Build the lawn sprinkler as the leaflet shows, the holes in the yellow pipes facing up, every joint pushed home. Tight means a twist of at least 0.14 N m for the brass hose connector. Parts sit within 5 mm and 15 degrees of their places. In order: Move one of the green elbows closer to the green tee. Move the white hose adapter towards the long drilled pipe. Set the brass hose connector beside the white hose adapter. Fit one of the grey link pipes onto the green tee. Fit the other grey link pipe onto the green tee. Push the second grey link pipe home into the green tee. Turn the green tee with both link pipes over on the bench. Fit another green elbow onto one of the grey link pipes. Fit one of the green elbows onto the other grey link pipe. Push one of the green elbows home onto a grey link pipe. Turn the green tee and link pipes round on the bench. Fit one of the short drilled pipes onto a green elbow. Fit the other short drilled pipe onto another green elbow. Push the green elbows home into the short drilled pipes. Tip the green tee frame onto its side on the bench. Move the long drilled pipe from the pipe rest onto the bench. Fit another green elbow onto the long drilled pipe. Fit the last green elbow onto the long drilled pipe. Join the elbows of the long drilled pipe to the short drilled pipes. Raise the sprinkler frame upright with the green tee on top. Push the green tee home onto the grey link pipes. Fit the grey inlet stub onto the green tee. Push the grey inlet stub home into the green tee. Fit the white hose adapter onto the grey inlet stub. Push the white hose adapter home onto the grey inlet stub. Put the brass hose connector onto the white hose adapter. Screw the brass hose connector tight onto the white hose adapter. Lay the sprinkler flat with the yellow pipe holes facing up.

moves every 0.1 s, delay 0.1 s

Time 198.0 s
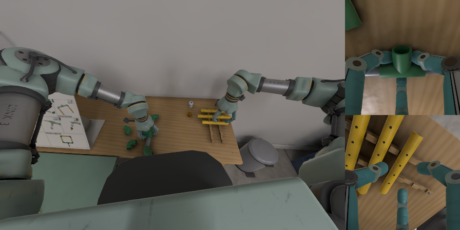C554 R569633342500600498495498400050t500467647i528517647m472516647e623558302 L467649326502600501456500590034t500523645i519487646m475484646e414545310 E493553

Lt500503500i503498500m498498500
L500499499500499500500t500503500
hold
Li502499500m501501500
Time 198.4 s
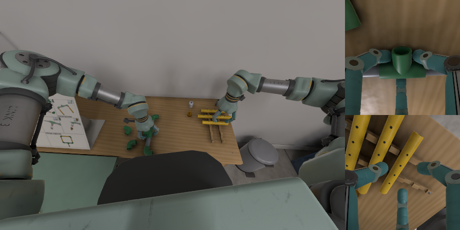C554 R569633342500600498495498400050t500467647i528517647m472516647e623558301 L467649326502600501456500590041t500526645i522485646m474482646e414545310 E493553

L499499499500500500500t500502501i503499500m501502500
hold
Lt500502501i503499500
L499495499500501500500t500502500m499501500e497503499
L500483502500503500500
L501472507500507500500t500501500
